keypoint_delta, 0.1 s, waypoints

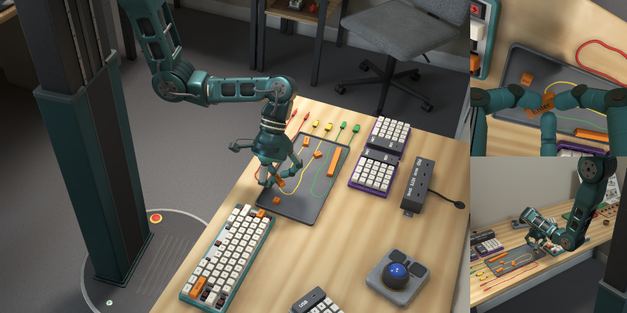R 104 923 898, 15 99 2, 52 -10 85, 17, tips 0 -17 136, 13 8 136, -15 9 136. Base. Camera 1784, 0 69 73, 100 0 0

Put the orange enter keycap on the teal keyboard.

R473500470530494506526492468t500501499i499500499m503498498 B500500500
